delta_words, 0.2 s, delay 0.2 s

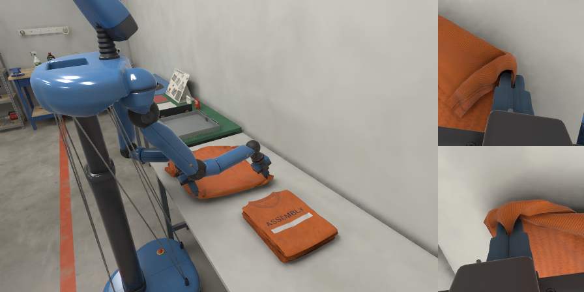R 221 842 1234, 37 91 20, -80 42 -43, 5. L -157 857 1116, 42 80 -42, -79 10 -60, 3. Base. Camera 902, -2 46 89, 100 5 0

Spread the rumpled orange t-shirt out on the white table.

R right 17 down 37 near 34 tipnear 2 tipleft 2 close 5 L right 13 down 21 near 27 tipaway 2 cw 3 tipleft 5 close 3 B500500500
